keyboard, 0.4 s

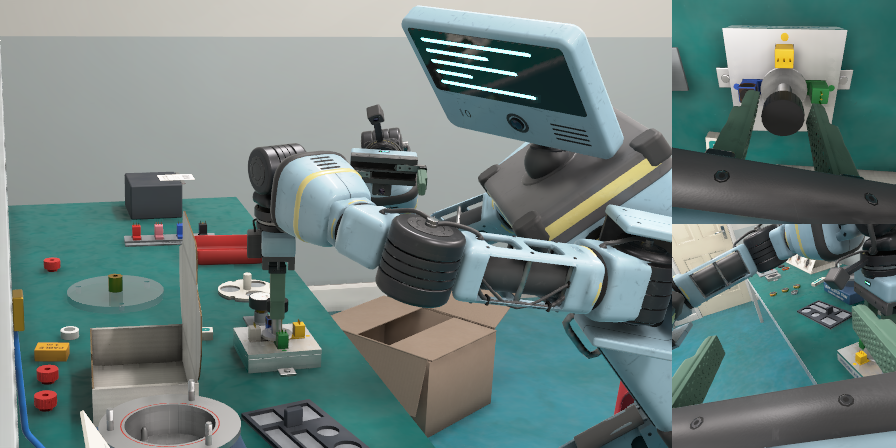R 92 428 1737, -3 7 -100, -100 -3 2, 110. L -68 576 1568, 1 100 2, 7 2 -100, 42. Base. Camera 659, 1 27 96, 100 -3 0

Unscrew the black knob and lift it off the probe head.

L> f1 e2 x42
